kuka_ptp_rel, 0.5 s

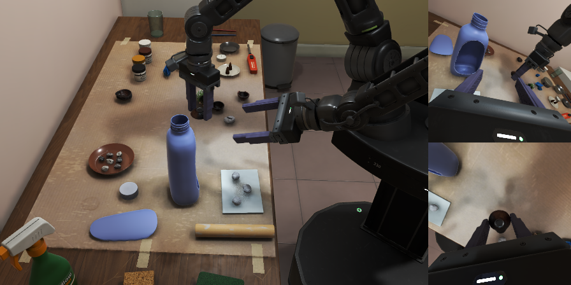R joints 16 9 -35 106 -10 51 -41, 331 -546 95, 1 0 -100, -5 -100 0, 52. L joints -48 43 4 114 -29 -24 23, 377 -356 176, 25 -87 -42, -87 -40 29, 81. Torso joints 475. Camera 1007 99 781, -57 -50 -65, -66 75 0

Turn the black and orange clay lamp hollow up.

R: PTP_REL {A1 -0.43, A2 -3.32, A3 0.31, A4 -11.50, A5 -0.93, A6 14.66, A7 -2.22}
R: GRIP(46.7)
L: PTP_REL {A1 -0.33, A2 13.30, A3 0.61, A4 -10.49, A5 -9.30, A6 -15.73, A7 -5.55}
L: GRIP(78.0)
